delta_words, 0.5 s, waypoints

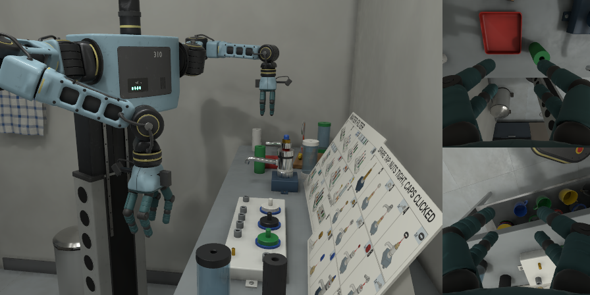R -154 363 776, 0 100 0, 41 0 91, 50, tips 18 -33 131, 19 33 131, -19 33 131, -19 -33 131. L 182 231 1514, 1 100 -1, -16 -1 -99, 50, tips 18 33 131, 19 -33 131, -19 -33 131, -19 33 131. Base. Camera 464, 0 24 97, 100 0 0

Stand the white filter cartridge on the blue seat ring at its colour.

R right 0 open 1t500500500i500501500m500500500r500500500 L left 8 down 43 away 210 tipaway 1 ccw 1 open 1t500500500i500500500m500500500r500500500 B500500500
